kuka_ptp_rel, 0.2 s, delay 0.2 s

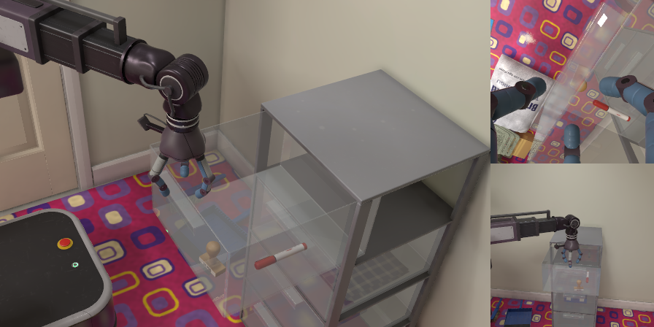R joints 59 72 72 0 -90 -59, 349 -502 230, 0 0 -100, 100 0 0, 60, tips 0 -37 146, 33 19 146, -33 19 146. Torso joints 661. Camera -43 -1296 1031, 43 64 -64, 86 -51 7

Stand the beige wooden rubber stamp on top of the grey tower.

PTP_REL {A1 -2.19, A2 11.1, A3 11.1, A4 -4.80, A5 -1.74, A6 16.10}
GRIP(60.1)
